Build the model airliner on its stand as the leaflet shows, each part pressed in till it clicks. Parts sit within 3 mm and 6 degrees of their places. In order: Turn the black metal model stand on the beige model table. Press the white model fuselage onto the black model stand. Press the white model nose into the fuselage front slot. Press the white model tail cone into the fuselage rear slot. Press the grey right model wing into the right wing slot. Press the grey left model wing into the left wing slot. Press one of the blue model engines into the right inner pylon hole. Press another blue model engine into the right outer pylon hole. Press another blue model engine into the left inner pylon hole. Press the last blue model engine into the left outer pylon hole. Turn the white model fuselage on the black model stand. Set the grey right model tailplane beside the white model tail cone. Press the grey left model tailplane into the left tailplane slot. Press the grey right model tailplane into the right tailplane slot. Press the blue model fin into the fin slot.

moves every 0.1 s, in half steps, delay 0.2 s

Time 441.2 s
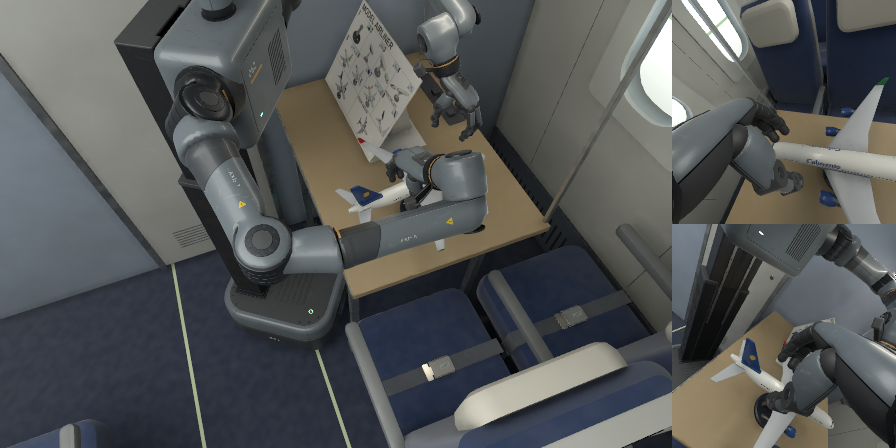C557 R521695392493599514457485589045t517516624i526578625m506578624r487540567e459659335 L555708448481597486411489545057t516490623i527417624m506417624r487459566e514636546

hold
R500500500
hold
hold
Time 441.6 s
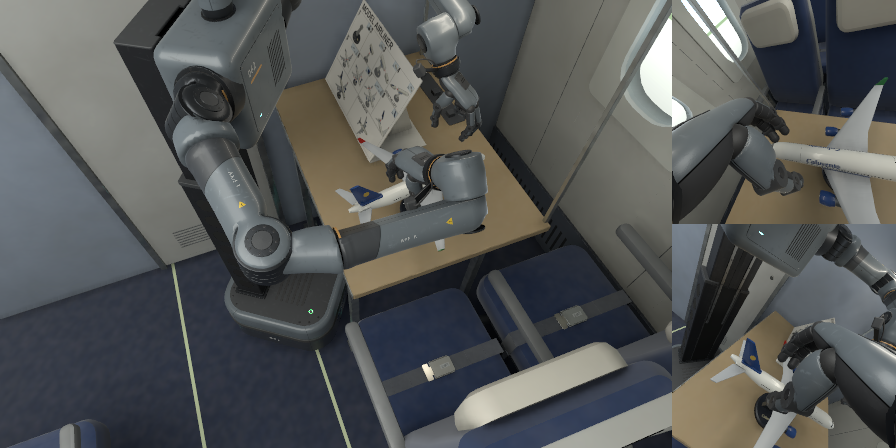C557 R521695392493599514457485589045t517516624i526578625m506578624r487540567e459659335 L554708448481597486411489545057t516490623i527417624m506417624r487459566e514636546

hold
hold
hold
hold
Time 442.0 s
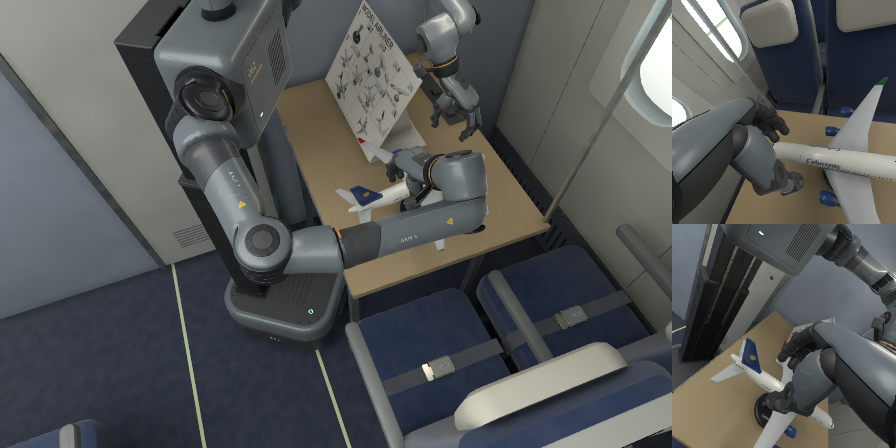C557 R521695392493599514457485589045t517516624i526578625m506578624r487540567e459659335 L554708447481597486411489545057t516490623i527417624m506417624r487459566e514636546

hold
